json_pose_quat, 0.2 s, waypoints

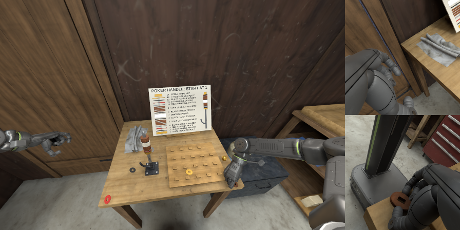R 300 -361 -2, -24 -10 -97, -45 89 2, 14, tips 15 20 90, 15 55 92, 5 37 62, -8 34 55, -18 33 50. L 523 369 202, -9 -33 -94, -97 25 0, 25, tips 13 -13 91, 14 -65 92, 5 -36 62, -8 -33 56, -18 -33 50. Base. Camera 137 -17 620, 77 -16 -62, -21 -98 0
{"right": {"position": [0.300, -0.361, -0.002], "rotation": [0.128, 0.231, -0.964, 0.020], "gripper": 0.014, "thumb": [0.015, 0.020, 0.090], "index": [0.015, 0.055, 0.092], "middle": [0.005, 0.037, 0.062], "ring": [-0.008, 0.034, 0.055], "little": [-0.018, 0.033, 0.050]}, "left": {"position": [0.523, 0.369, 0.202], "rotation": [0.139, 0.602, -0.779, 0.106], "gripper": 0.025, "thumb": [0.013, -0.013, 0.091], "index": [0.014, -0.065, 0.092], "middle": [0.005, -0.036, 0.062], "ring": [-0.008, -0.033, 0.056], "little": [-0.018, -0.033, 0.050]}, "base": [0.000, 0.000, 0.000]}

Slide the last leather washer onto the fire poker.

{"right": {"rotation": [0.129, 0.230, -0.964, 0.019], "gripper": 0.000, "thumb": [0.014, 0.024, 0.089], "index": [0.015, 0.049, 0.089], "middle": [0.005, 0.037, 0.059], "ring": [-0.008, 0.034, 0.052], "little": [-0.017, 0.033, 0.048]}, "left": {"gripper": 0.026, "middle": [0.005, -0.037, 0.061], "ring": [-0.009, -0.033, 0.056]}}
